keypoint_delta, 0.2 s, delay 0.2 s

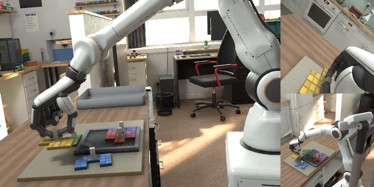R -284 304 853, 0 100 1, -100 0 -3, 1, tips 25 49 154, 26 79 156, 9 62 98, -14 57 88, -29 54 78. Camera 389, -2 21 98, 100 7 0

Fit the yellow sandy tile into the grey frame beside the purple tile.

R513493529494500500504500492t501512495i503488493m500500501r500500501l501500500
